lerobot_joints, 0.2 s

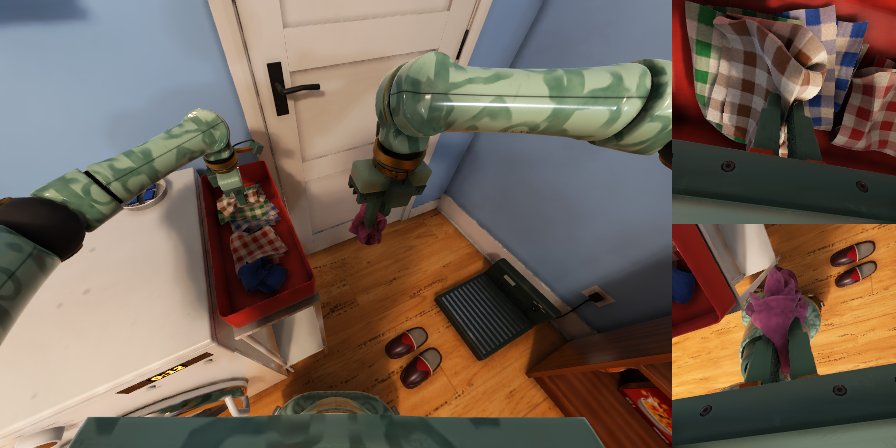R joints 110 30 -94 112 131 -99 94, 434 -70 976, -3 10 -99, 29 -95 -10, 10. L joints 80 35 -70 72 103 -108 4, 611 262 850, 7 2 -100, -91 -42 -7, 8. Torso joints 268. Base. Head 0 52. Camera 171 0 1296, 62 0 -78, 0 -100 0
{"right_j1.pos": 110.0, "right_j2.pos": 29.8, "right_j3.pos": -94.0, "right_j4.pos": 111.6, "right_j5.pos": 130.6, "right_j6.pos": -98.8, "right_j7.pos": 94.2, "right_grip.pos": 9, "left_j1.pos": 79.7, "left_j2.pos": 34.9, "left_j3.pos": -70.3, "left_j4.pos": 72.4, "left_j5.pos": 103.2, "left_j6.pos": -108.2, "left_j7.pos": 3.6, "left_grip.pos": 7, "t1.pos": 267.9, "forward.pos": 0.0, "left.pos": 0.0, "turn_left.pos": 0.0, "pan.pos": 0.1, "tilt.pos": 51.7}

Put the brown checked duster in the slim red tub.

{"right_j1.pos": 110.0, "right_j2.pos": 29.8, "right_j3.pos": -94.0, "right_j4.pos": 111.6, "right_j5.pos": 130.6, "right_j6.pos": -98.8, "right_j7.pos": 94.4, "right_grip.pos": 5, "left_j1.pos": 79.6, "left_j2.pos": 35.1, "left_j3.pos": -70.6, "left_j4.pos": 73.0, "left_j5.pos": 105.1, "left_j6.pos": -109.3, "left_j7.pos": 4.5, "left_grip.pos": 8, "t1.pos": 267.9, "forward.pos": 0.0, "left.pos": -0.1, "turn_left.pos": 0.0, "pan.pos": 0.2, "tilt.pos": 51.7}
